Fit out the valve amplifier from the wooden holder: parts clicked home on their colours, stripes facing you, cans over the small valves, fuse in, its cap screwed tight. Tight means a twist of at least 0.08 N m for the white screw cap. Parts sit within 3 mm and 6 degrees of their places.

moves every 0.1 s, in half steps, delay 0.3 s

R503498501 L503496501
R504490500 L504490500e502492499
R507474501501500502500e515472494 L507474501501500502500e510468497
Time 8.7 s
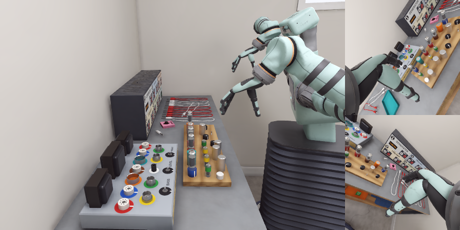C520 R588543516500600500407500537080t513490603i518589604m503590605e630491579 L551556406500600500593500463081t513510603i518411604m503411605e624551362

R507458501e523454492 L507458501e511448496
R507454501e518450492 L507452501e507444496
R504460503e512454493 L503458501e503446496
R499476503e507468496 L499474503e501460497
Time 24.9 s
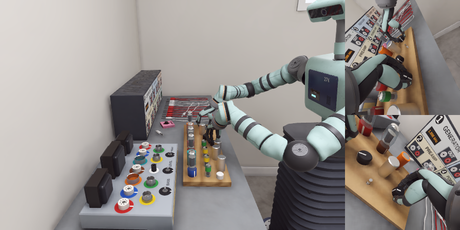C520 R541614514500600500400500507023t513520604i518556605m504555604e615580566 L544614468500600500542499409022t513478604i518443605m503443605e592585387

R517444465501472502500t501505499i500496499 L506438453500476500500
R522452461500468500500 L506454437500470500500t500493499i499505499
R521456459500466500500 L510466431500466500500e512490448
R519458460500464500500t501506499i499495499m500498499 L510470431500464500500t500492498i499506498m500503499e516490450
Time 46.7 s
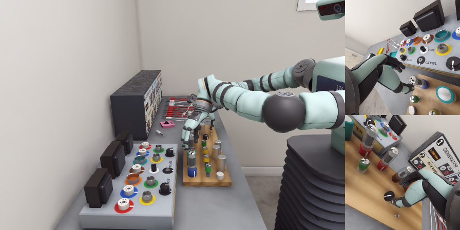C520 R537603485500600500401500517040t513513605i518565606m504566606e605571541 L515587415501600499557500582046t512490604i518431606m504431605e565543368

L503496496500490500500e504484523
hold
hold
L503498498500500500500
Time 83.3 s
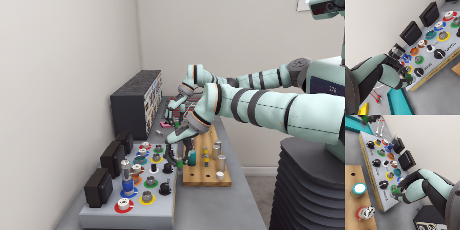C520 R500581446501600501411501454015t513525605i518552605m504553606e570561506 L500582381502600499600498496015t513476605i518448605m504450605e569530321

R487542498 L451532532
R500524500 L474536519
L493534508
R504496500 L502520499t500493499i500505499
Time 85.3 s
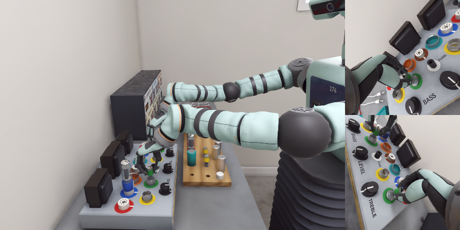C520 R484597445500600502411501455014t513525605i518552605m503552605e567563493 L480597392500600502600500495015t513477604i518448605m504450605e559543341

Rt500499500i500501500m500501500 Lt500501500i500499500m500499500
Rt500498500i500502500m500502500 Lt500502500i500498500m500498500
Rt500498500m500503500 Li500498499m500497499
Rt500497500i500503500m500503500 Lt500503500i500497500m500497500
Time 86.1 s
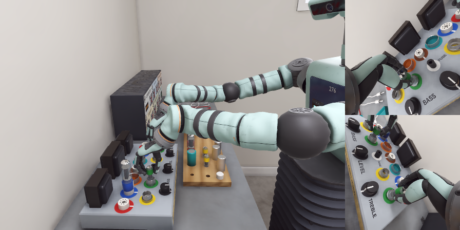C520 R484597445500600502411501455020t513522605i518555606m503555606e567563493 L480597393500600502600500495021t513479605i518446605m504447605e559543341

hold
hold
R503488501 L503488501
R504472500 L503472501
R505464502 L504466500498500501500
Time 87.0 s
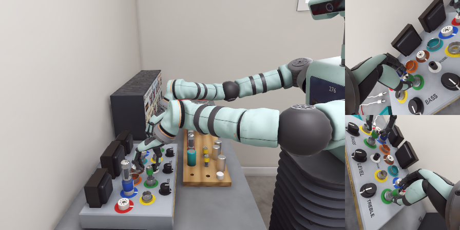C520 R484594445500600502411501455030t512517605i518560606m503560605e566561493 L480594393500600502600500495030t513482605i518439606m504440605e559541340

R503496501t500506500i499496500m500497500 Lt500495500i500504500m500503500
Rt500508500i499494500m500494500 Lt500493500i500506500m500505500
Ri500494500 Li500506500m500505500
Rt500507500i500494500m500494500 Lt500494500i500506500m500505500
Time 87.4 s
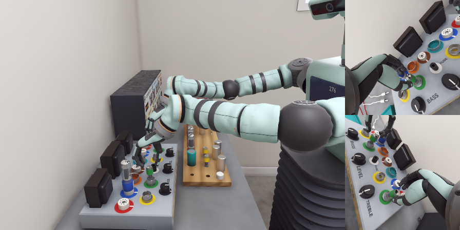C520 R484590445500600500411500455030t512517605i518560606m503560605e566560494 L481590393500600500600500495030t513482605i518440606m504440605e559540340

Rt500507500i500494500m500494500 Lt500495500i500506500m500505500
Rt500506500i500494500m500494500 Lt500495500i500506500m500505500
Rt500503499i500498499m500499499 Lt500495500i500505500m500505500
Rt501510497i500493498m500496499 Lt500495499i499504499m500502500
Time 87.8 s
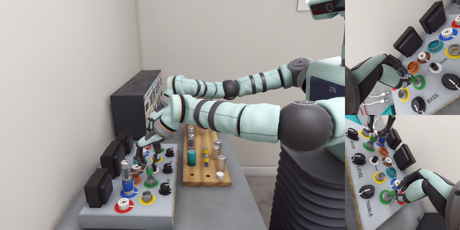C520 R484590445500600500411500455014t513526605i518553606m503553606e566560494 L481590393500600500600500495016t513475605i518447606m504446605e559540340

Rt500501500i500498500m500498500 Lt501484494i499512496m500505498
Rt500499500 Lt500496499i500503499m500501500
Lt501491497i500506498m500504499
L503504501t500499500i500501499m499500500
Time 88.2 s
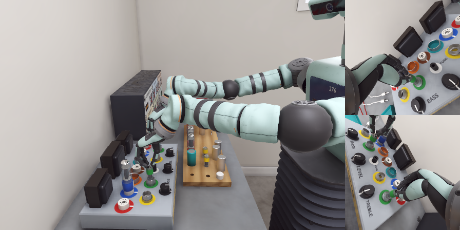C520 R484590445500600500411500455001t513534604i518546605m503548605e566560494 L481590393500600500600500495004t513469604i518453605m504451605e559540340

L503516501t500504502i500497501m500500501
L502526499m500499501
R503498501 L503534498t500505502
R500508500 L503532501i500499500
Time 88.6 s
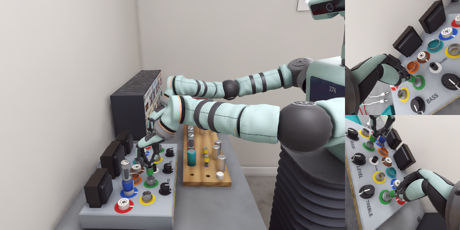C520 R484590445500600500411500455003t513531604i518547605m503548605e566560494 L481591393500600500600500495000t513464603i518456605m503454604e559540340

R499518498 L502524503t500503500m500499501
R497528499 L501514502
R498534501 L502504503m500499502
R499532503t500501500 L502502503t501504501
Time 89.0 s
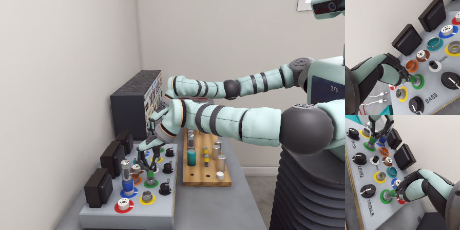C520 R485591445500600500411500455003t513531604i518547605m503548605e566561494 L481593392499600500600501495001t512467604i518453605m503453604e559542341

R502520503m501498499 L502502503t501498500i499502500m500499501
R504510503i500498499 Lt501492498i499505499m500500499
R503500501t501505499i500494498m501495498 Lt501491497i499506498m500501499
R503498501m500495498 Lt500495498i500504498
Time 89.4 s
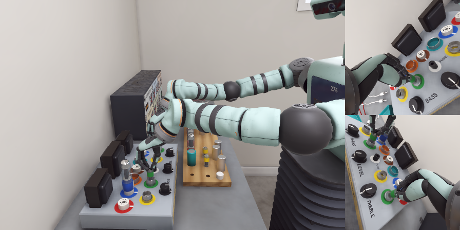C520 R484594445499600500411499455005t512531604i518548606m503550606e567562493 L481593392499600500600501495004t513470604i518453605m503453605e559542341

Rt501506498
Ri499496499
R504500503
R504496503t501504499i499497499m500498499 L504496500i500503499m500500501
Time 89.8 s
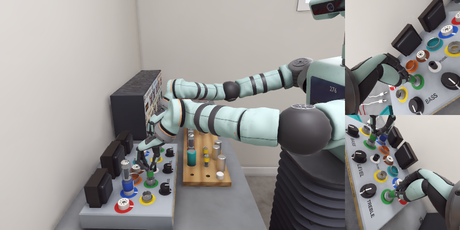C520 R484593445500600500411500455003t512531604i518546605m504549606e566562493 L480593393500600500600500495002t513468604i517454605m503453604e559542341

R508472507t500501500i500499500m500499500 L508474502t500500499i500499500m500496501e500482500
R518448515t500499500i501500499m500501500 L516452505500496500500t500510501i500490501m500490501
R545450537500498500500t500493501i501507500m500505500 L550450511500486500500t500518502i500483501m500486501
R571464559500496500500t500487501i500512500m500510500 L584460520499476498500t500516501m500488500
R583476571500496500500t500484501i500516501m500513500 L599470525499470498500
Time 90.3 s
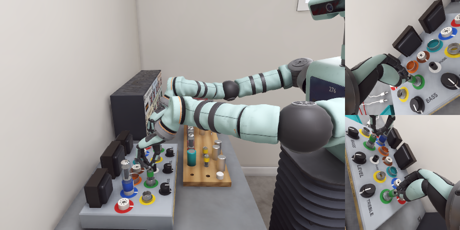C520 R485590446500600500411500455000t512534604i518545605m503548605e566561495 L481590393500600500600500495001t513466603i518454605m503451605e559540340

R584484573499496498500t500489500 L601478526500470500500
R583488571499494498500 L600484524499470498500
R583488571 L599484523499470498500
R583486571501496497500t501499500i499501500 L599482523499470498500e501448527
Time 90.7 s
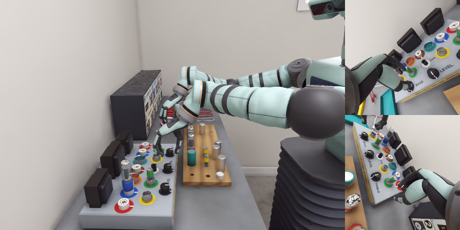C520 R499583459499600500412499453026t512520605i518559605m503559605e573563511 L499582397500600501599500514033t513483604i518438606m503438605e561531336

R583486571501494497500 L596484525499470498500
R583486571 L580486520499476498500
R580486570499496498500 L558488514499482498500
R565488555499496498500 L532494505
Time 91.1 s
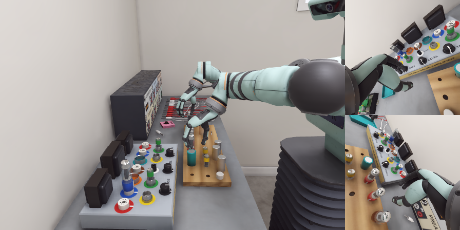C520 R517580474499600500414499450033t513517604i518563606m503562605e586564531 L520579402499600501594501535034t513484604i518438606m503437605e562521338

R546490538501496497500
R526494518
hold
R502498499
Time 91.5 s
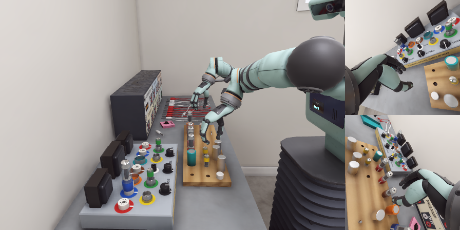C520 R532578488499600500415499447033t513516604i517563606m503562605e603560545 L530577405499600500589501545034t513484604i518438606m503437605e563513344

hold
hold
hold
hold
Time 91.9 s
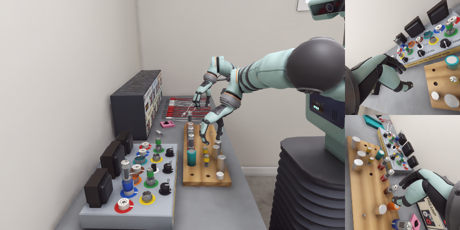C520 R534578490500600500415500447033t513516604i517563606m503562605e607558547 L530578405500600500589500545034t513484604i518438606m503437605e563514344

L503496496
hold
hold
hold
L502514515
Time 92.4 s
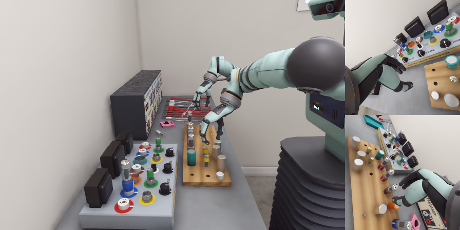C520 R534578490500600500415500447033t513516604i517563606m503562605e607558547 L530577405500600500589500545034t513484604i518438606m503437605e563513344

L502530533
L502544549
L502554561
L502556565
L502552561
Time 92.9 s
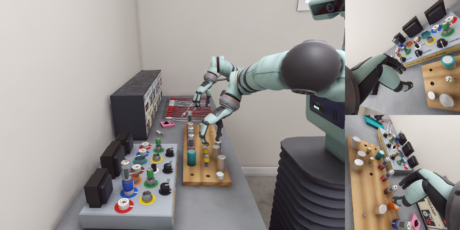C520 R534578490500600500415500447033t513516604i517563606m503562605e607558547 L530581408500600500589500545034t513484604i518438606m503437605e561515348

L501542547
L504528532
L504514516
hold
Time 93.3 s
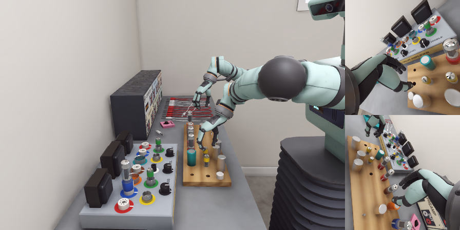C520 R534578490500600500415500447033t513516604i517563606m503562605e606558547 L530594423500600499589500545034t513484604i518438606m503437605e557523364

hold
hold
hold
L499520498
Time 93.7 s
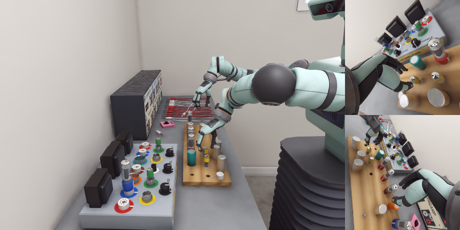C520 R534578490500600500415500447033t513516604i517563606m503562605e606558547 L530598427500600500589500545034t513484604i518438606m503437605e557527369

L499542498502498499500e496540505
L499546498e496548500
L501540497500500500500e497538504
L503524496
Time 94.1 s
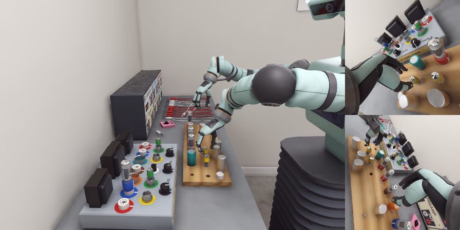C520 R534578490500600500415500447033t513516604i517563606m503562605e606558547 L530600427500600500589500545034t513484604i518438606m503437605e557528369

hold
hold
Lt500497500i500504500m500502500
Lt500495500i500506500m500505500
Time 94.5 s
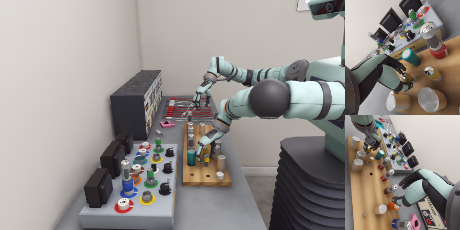C520 R534578490500600500415500447033t513516604i517563606m503562605e607558547 L529609427500600500589500546034t513484604i518438606m503437605e556535369

Li500506500
Lt500496500i500506500m500505500
Lt500496500i500506500m500505500
Li500506500m500505500
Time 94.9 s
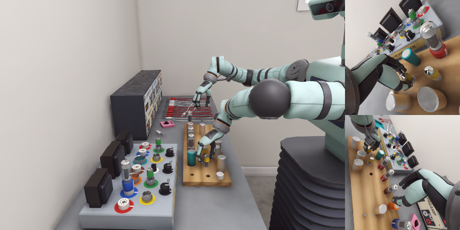C520 R534578490500600500415500447033t513516604i517563606m503562605e607558547 L529609427500600500589500546027t513481604i518442606m503440605e556536369

Lt500496500i500506499m500505500
Lt500501500i500501499m500505500
Lm500505500
Lm500505500
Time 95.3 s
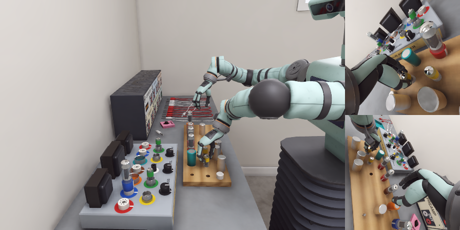C520 R534578490500600500415500447033t513516604i517563606m503562605e607558547 L529609427500600500589500546018t513478604i518448606m503446605e556536369

Lt500498500m500501500
Lt500493499i500503500
L502494499
L502478499m500502499
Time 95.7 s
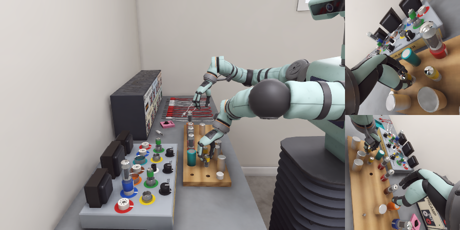C520 R534578490500600500415500447033t513516604i517563606m503562605e607558547 L529609427500600500589500546017t513479605i518448605m503451605e556536369

R502498495 L502460495i500504499
R502504474 L499448478t500494498m501503498
R500510450 L493444458t500494499
R496518427e457528467 L486450434
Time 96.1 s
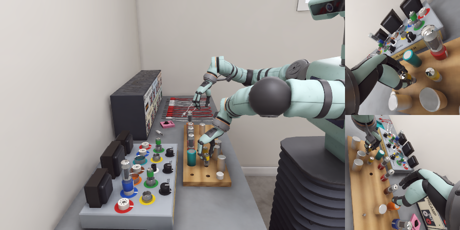C520 R534578490500600500415500447033t513516604i517563606m503562605e607558547 L529607427500600500589500546016t513477605i518449606m503450606e556534369

R495524413e446534457 L485460415t501493498i499505498m500503499
R496524406e446532452 L484464408t501491498
R496524406e448530447 L482466409i499505498
R496524411e450528443 L483464411
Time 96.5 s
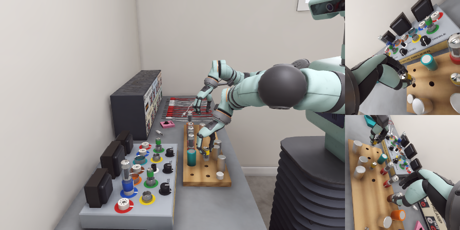C520 R533582478500600500415500447033t513516604i517563606m503562605e601561543 L527595416500600500589500546015t513477605i518449606m504450605e557526359

R498526410e453530439 L483464411
R496528411 L482466409
R496530418498502501500 L482466409
R499534445 L483466411
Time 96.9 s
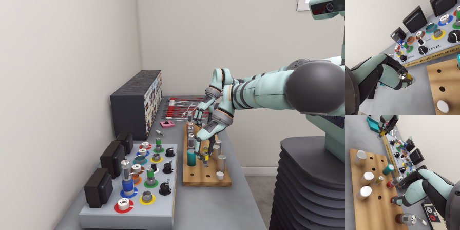C520 R532588457500600500415500447033t513516604i517563606m503562605e589567531 L523588396500600501589500546015t513477604i518449605m504450605e561522340

R503534476 L486466416
R503520494 L489470435
R503504501 L491478455
L496488477t501493499
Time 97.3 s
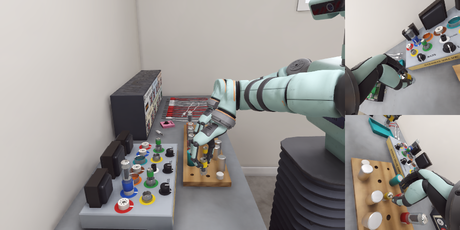C520 R531596442500600500415500447033t513516604i517563606m503562605e582573519 L519581376500600501589499546015t513477604i517449605m504450605e570520323

Lt500494499i500504499
L500496500
hold
R501500502
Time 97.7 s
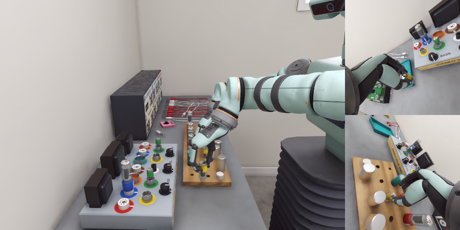C520 R531598442500600500415500447033t513516604i517563606m503562605e582575518 L517578367500600500589500546015t513477605i517449605m504450605e576519315

R500520504500498500500
R498540505
R500544504
R501540502 L503498501
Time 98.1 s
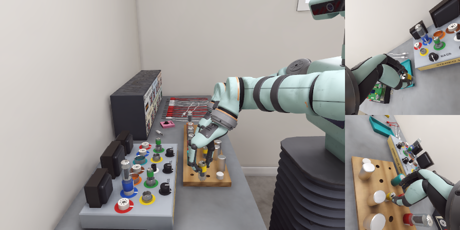C520 R531599442500600500415500447033t513516604i517563606m503562605e582576519 L517577367500600500589500546015t513477605i518449605m504450605e576519315

R501524502
hold
L503496501
Rt500503500i500496500m500497500
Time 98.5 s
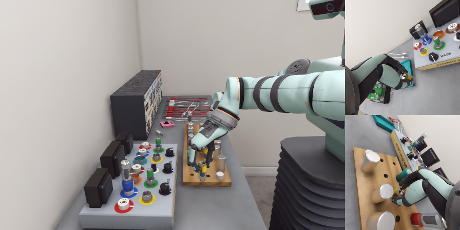C520 R531609443500600500415500447033t513516604i517563606m503562605e586581518 L517578368500600500589500546015t513477605i518449605m504450605e576519315

Rt500505500i500494500m500495500
Rt500505500i500494500m500495500
Rt500504500i500494500m500494500
Rt500504500i500494500m500494500
Rt500504500i500494500m500494500
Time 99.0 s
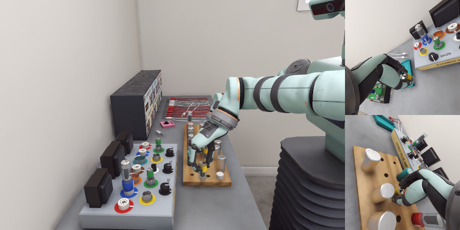C520 R530609443500600500415500447028t513519604i517560606m503560605e586581518 L517578368500600500589500546015t513477605i518449605m504450605e576519315

Rt500504500i500493500m500494500
Rt500499500i500498500m500494500
Ri500499499m500494500
Rt500506499i500494498m500499499
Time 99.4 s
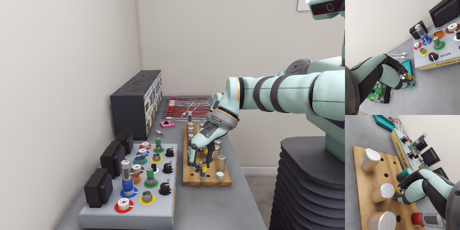C520 R530609443500600500415500447017t513523605i517553606m503553606e586581518 L517578368500600500589500546015t513477605i518449605m504450605e576519315

Rt500512498i500492498
Rt500510498i500494499
R503494501m500499499
R502480499t501508498
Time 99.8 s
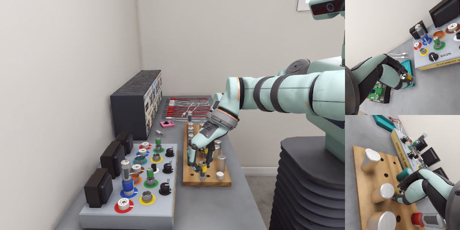C520 R530609443500600500415500447016t513521605i518551606m503548606e586581518 L517578368500600500589500546015t513477605i518449605m504450605e576519315

R502462499i499493498
R501444502
R499430503t502508498m501498499
R491420509e475456500
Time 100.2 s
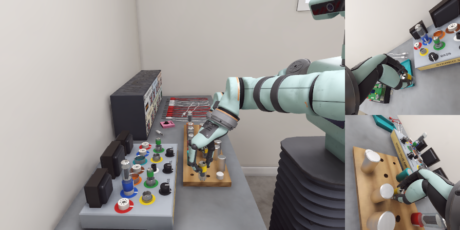C520 R531607443500600500415500447014t512523605i518551606m503550605e586581519 L517578368500600500589500546015t513477605i518449605m504450605e576519315

R480416518e476454502
R472420524m500498499
R469426526t501509498i500492497
R474440523 Lt501494499m500502500
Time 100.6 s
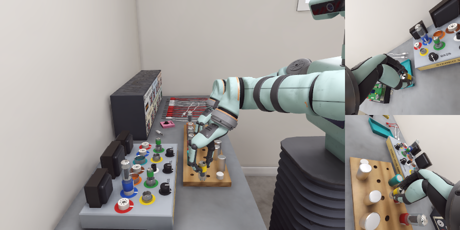C520 R529593444500600500415500447015t513523605i518551606m504550605e581572519 L517578368500600500589500546015t513477605i518449605m504450605e576519315

R482458517
R491476509
hold
Rt502510498
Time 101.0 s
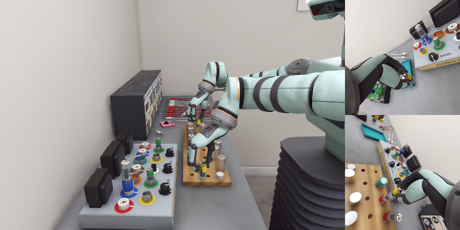C520 R523578449500600500415500447014t513523605i518551606m504550605e577562521 L517578368500600500589500546015t513477605i518449605m504450605e576519315

hold
hold
hold
R482504487 L475502505
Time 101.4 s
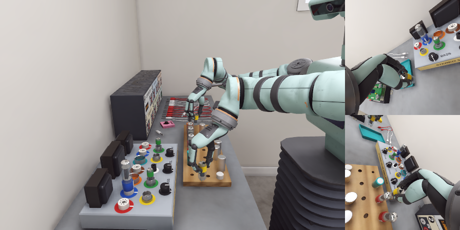C520 R521575450500600500415500447014t513523605i518551606m504550605e577560521 L517578368500600500589500546015t513477605i518449605m503450606e576520315

R458510473 L445508512
R437514464499500498500 L422514516
R425516455 L407518517t500492498i500505498
R421518452498500501500 L401518520m500503498
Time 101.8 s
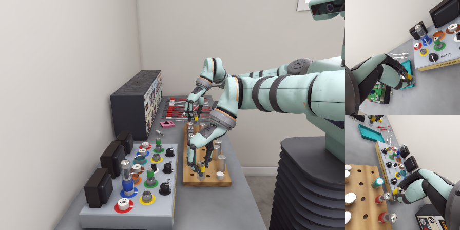C520 R520575449500600500415500447014t513523605i518551606m504550605e576560519 L514578368500600500589500546015t513477605i518449605m503450606e575520316

R423518451498500501500 L404518521t500491497i500506498
R423516451498500501500 L414522518t501491498
R424516453498500501500 L429530516
R434526459 L460540511
